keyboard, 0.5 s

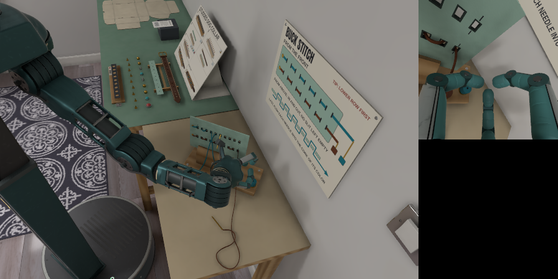R 170 750 575, 73 40 55, 68 -29 -68, 16, tips 0 -17 136, 14 8 137, -14 8 136. Base. Camera 889, 3 74 67, 100 -4 0

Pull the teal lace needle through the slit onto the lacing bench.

> a41 f5 w13 i30 e6 j14 x1
